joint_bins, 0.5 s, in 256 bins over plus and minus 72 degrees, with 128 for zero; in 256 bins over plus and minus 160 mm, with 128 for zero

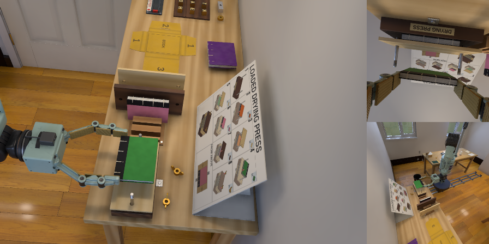R joints 48 62 123 -137 91 4, 429 -779 141, -2 -100 -4, 100 -2 2, 139. Torso joints 155. Base. Camera -70 -893 995, 60 -6 -80, 3 -100 10

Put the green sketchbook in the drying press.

128 133 126 128 129 129 185 128 128 128 128
